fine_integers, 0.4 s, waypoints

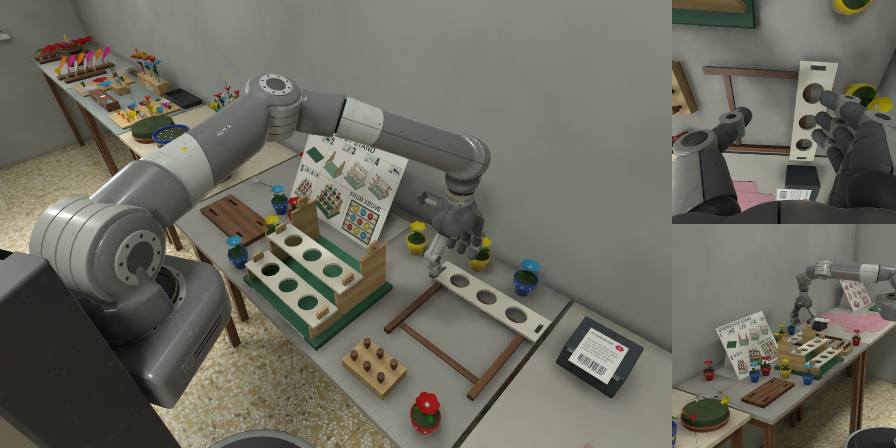R 548 -420 156, -1 1 -100, 87 -49 -1, 88, tips 0 -57 176, 30 54 178, 0 54 178, -30 54 178. Base. Camera -200 -419 856, 72 28 -63, 31 -95 -6
54796,-42048,15557,-27028,-15807,70,8782,0,-5668,17584,3034,5447,17802,0,5444,17784,-3034,5440,17783,0,0,0

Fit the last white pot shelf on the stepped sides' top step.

56037,-52265,7889,-27134,-15858,-16,8876,0,-5680,17585,3034,5527,17800,0,5523,17782,-3034,5519,17781,4,0,3
